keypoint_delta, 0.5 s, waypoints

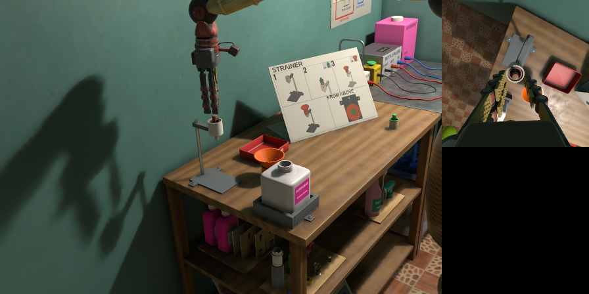R -64 480 1256, 0 100 0, 27 0 96, 36. Base. Camera 761, -4 45 89, 100 9 0

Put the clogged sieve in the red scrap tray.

R499527500 B500500500
